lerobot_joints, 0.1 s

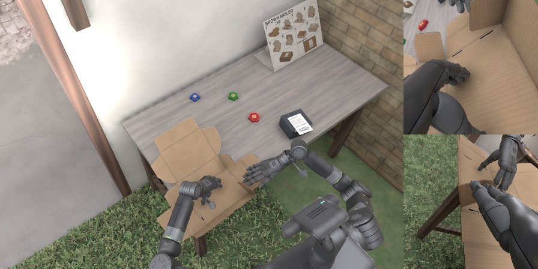R joints 38 41 -24 106 84 -81 -42, 452 -166 822, 4 15 -99, 21 97 15, 30, tips 56 104 74, 27 143 97, 4 154 101, -18 145 97, -40 123 85. L joints 66 35 -63 90 81 -62 -27, 527 74 795, 2 -2 -100, -31 95 -3, 96, tips 16 11 123, 21 -106 124, 5 -105 125, -13 -107 122, -28 -104 102. Torso joints 216. Base. Camera -30 385 2153, 52 -26 -81, -48 -87 -3
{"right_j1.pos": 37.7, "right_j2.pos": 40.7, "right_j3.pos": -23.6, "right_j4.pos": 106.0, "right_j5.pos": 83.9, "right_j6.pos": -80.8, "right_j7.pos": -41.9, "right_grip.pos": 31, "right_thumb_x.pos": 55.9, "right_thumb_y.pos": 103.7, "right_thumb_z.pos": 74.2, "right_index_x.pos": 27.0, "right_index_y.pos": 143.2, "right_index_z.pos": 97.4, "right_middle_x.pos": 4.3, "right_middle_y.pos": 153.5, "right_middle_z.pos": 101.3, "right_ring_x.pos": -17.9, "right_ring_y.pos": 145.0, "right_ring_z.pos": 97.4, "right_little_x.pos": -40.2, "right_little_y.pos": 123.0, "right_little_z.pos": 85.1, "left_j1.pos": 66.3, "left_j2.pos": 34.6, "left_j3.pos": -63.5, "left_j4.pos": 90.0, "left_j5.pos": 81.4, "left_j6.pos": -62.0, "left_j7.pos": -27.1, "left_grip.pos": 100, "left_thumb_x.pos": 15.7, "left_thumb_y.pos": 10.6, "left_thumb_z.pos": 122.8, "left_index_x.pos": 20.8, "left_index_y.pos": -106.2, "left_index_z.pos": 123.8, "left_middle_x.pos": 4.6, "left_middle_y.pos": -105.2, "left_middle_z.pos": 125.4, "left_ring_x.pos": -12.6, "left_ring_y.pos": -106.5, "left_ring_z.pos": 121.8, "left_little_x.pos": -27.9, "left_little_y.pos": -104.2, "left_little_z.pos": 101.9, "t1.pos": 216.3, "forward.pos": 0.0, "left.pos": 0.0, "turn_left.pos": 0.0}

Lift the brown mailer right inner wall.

{"right_j1.pos": 25.3, "right_j2.pos": 46.5, "right_j3.pos": -14.1, "right_j4.pos": 112.4, "right_j5.pos": 84.5, "right_j6.pos": -73.9, "right_j7.pos": -39.7, "right_grip.pos": 31, "right_thumb_x.pos": 56.4, "right_thumb_y.pos": 103.3, "right_thumb_z.pos": 74.7, "right_index_x.pos": 26.7, "right_index_y.pos": 143.3, "right_index_z.pos": 96.2, "right_middle_x.pos": 4.9, "right_middle_y.pos": 153.1, "right_middle_z.pos": 101.5, "right_ring_x.pos": -18.7, "right_ring_y.pos": 145.4, "right_ring_z.pos": 96.5, "right_little_x.pos": -40.1, "right_little_y.pos": 123.5, "right_little_z.pos": 84.6, "left_j1.pos": 66.2, "left_j2.pos": 34.2, "left_j3.pos": -64.3, "left_j4.pos": 89.2, "left_j5.pos": 80.7, "left_j6.pos": -62.6, "left_j7.pos": -26.6, "left_grip.pos": 90, "left_thumb_x.pos": 16.0, "left_thumb_y.pos": 8.2, "left_thumb_z.pos": 123.1, "left_index_x.pos": 20.8, "left_index_y.pos": -106.0, "left_index_z.pos": 123.9, "left_middle_x.pos": 3.8, "left_middle_y.pos": -97.8, "left_middle_z.pos": 127.3, "left_ring_x.pos": -12.4, "left_ring_y.pos": -107.1, "left_ring_z.pos": 122.0, "left_little_x.pos": -27.9, "left_little_y.pos": -104.2, "left_little_z.pos": 101.8, "t1.pos": 216.7, "forward.pos": 0.1, "left.pos": 0.0, "turn_left.pos": 0.0}
